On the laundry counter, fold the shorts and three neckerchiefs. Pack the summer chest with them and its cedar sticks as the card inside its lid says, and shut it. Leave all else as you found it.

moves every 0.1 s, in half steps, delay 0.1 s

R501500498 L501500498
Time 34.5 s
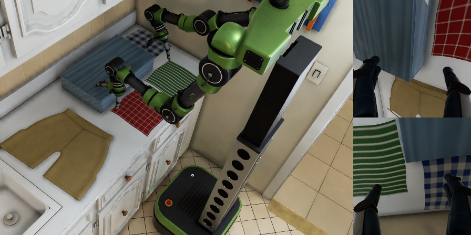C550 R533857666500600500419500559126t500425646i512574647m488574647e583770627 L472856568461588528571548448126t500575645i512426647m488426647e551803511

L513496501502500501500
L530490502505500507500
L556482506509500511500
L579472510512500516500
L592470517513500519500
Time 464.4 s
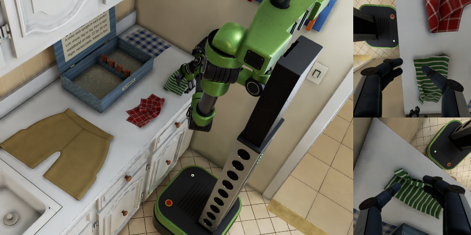C550 R588861646502600499507499400047t500467646i512531647m488532647e651808573 L567859602498600501423498564041t500530646i512472646m488472647e578808503

R429474493497528503500t500490500i500511500m500510500 L413464477498510499500i500497500
R440482495497522503500m500508500 L405470478498510499500t500503500i500497500m500497500
R463490497 L409478479i500497500
L427486484498506499500
L455494490i500499500m500499500
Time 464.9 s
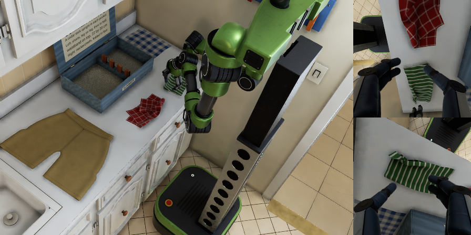C550 R575856645499600498489498401067t500457646i512542647m488542647e643808580 L548851598500600500427500569049t500533646i512468646m488468647e576808501

R501502498t500499500 L480498496
hold
hold
hold
R502510510500504500500t500502500i500498500m500498500
R504522520500508500500t500507499i500494499m500495499
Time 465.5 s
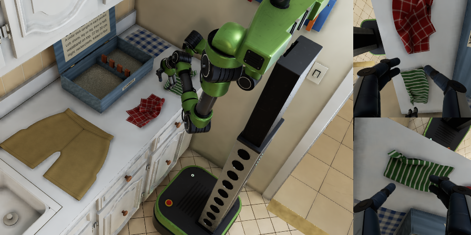C550 R574856646499600497489497401069t500456646i512543647m488543647e643808580 L544851597500600500428500570049t500534646i512467646m488467647e576808501

R506536532500512500500t500501500i500499500m500499500
R510548538500514500500t500509499i500493499m500493499
R512556535500516500500t500503500i500497500m500497500
R513560530502518501500t500505500i500496500m500496500
R514562520502516501500t500512498i500490499m500491499
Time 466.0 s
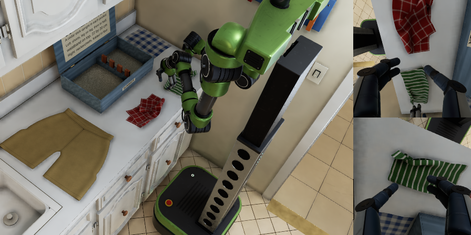C550 R576865653499600497480497402055t500464645i512537646m488537646e640808583 L544851597500600500428500570049t500534646i512467646m488467647e576808501

R514562512502514501500t500503500i500498500m500498500
R514554505t500511498i500491499m500491499
R514542499501504498500t500495501i500502501m500501501
R518526492
R522514484
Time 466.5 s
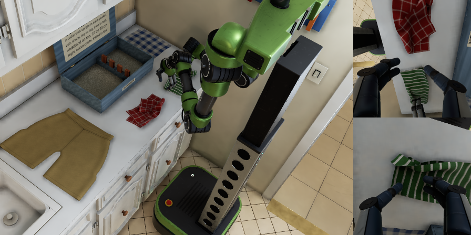C550 R579876655499600498472497404042t500471645i512530646m488531646e640808583 L544851597500600500428500570049t500534646i512467646m488467647e576808501

R524508481
R527506481
R527504481
R527504481
R527504481
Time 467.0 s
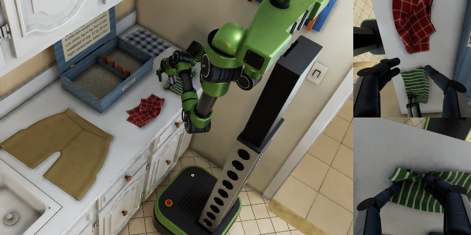C550 R584878651499600498472498404050t500466645i512533647m488533647e645808579 L544851597500600500428500570049t500534646i512467646m488467647e576808502

R527504481
R527506481
R526504480
R526504480
R526502480
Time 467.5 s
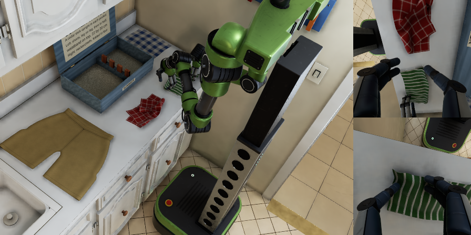C550 R590879647499600498472498404050t500466645i512533647m488533647e649808575 L544851597500600500428500570049t500534646i512467646m488467647e576808502

R527504481
R524502481t500498500i500502500m500502500
R519496485
R511488488t500496500i500504500m500504500
R504478490t500496500i500504500m500504500
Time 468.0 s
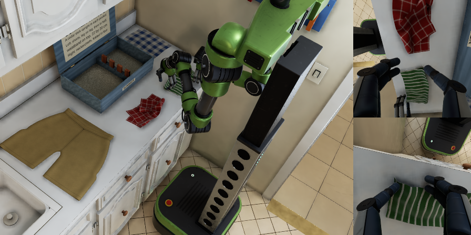C550 R595878644499600498472498404052t500464645i512534647m488534647e654807571 L544851597500600500428500570049t500534646i512467646m488467647e576808502

R502472489i500504500m500504500
R498470487t500495500i500505500m500506500
R495470488500502500500m500504500
R489472488500504500500t500494500i500506500m500506500
R485474490500504500500t500496500i500504500m500504500
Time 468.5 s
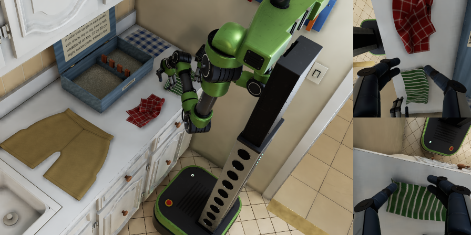C550 R595872641499600498471498404065t500458645i512540647m488540647e655807570 L544851597500600500428500570049t500534646i512467646m488467647e576808502

R478474492500506500500t500494500i500507500m500507500
R474474490500506500500t500496500i500504500m500504500
R470474492500506500500t500493500i500507500m500507500
R467476492500506500500t500496500i500504500m500504500
R466480494499506502500t500493500i500507500m500507500
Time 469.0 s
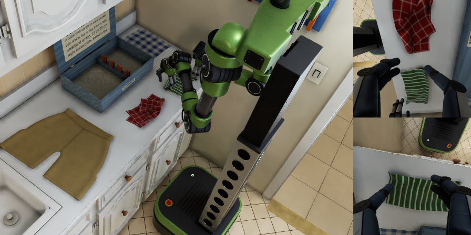C550 R589866640499600498467498405080t500450645i512548647m488548647e653808573 L544851597500600500428500570049t500534646i512467646m488467647e576808502

R463482494499506502500t500496500i500504500m500504500
R466488494500506500500t500493500i500507500m500507500
R464492495500506500500t500496500i500504500m500504500
R466496497500506500500t500492500i500509500m500509500
R466500497500506500500t500496500i500505500m500505500
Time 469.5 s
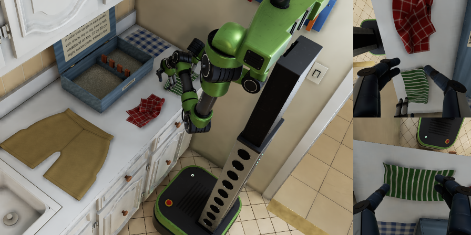C550 R581862638499600498463498407095t500443646i512556647m488556647e648808577 L544851597500600500428500570049t500534646i512467646m488467647e576808501

R466502497498508499500t500490500i500510500m500510500
R464506498500508500500t500495500i500504500m500504500
R463508500500506500500t500489500i500510500m500510500
R465512501500506500500t500496500i500505500m500504500
R470512501499506502500t500492500i500508500m500508500
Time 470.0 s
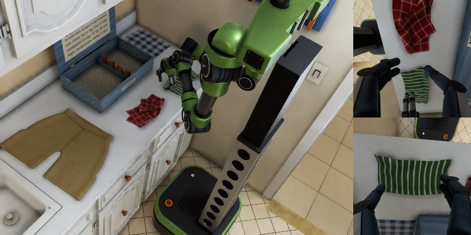C550 R573863638499600498458498409120t500431646i512568647m488568647e641808581 L544851597500600500428500570049t500534646i512467646m488467647e576808501

R477510501
R489506501
Ri500501500m500501500
R498502499
hold
